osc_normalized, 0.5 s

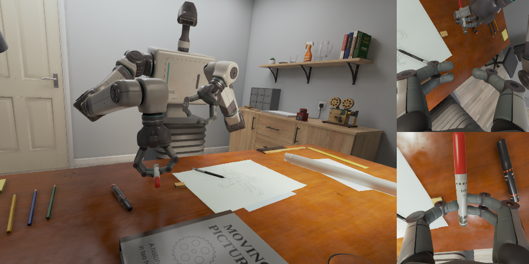R 645 -302 802, 6 7 -100, -25 -97 -8, 9, tips 0 -14 127, 12 12 130, -12 12 129. L 531 -140 943, 14 -63 -76, -46 -72 51, 30, tips 0 24 130, 12 -23 131, -12 -23 131. Camera 1185 -468 1062, -86 46 -22, 46 88 7

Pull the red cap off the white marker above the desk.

[-0.489, 0.356, 0.174, 0.448, -0.307, 0.028, 1.00, 0.000, 0.000, 0.000, 0.000, 0.000, 0.000, 0.000, 0.000, 0.000, 0.048, -0.079, -0.081, -0.164, 0.170, -0.088, 0.52, 0.000, 0.000, 0.000, 0.000, 0.000, 0.000, 0.000, 0.000, 0.000]
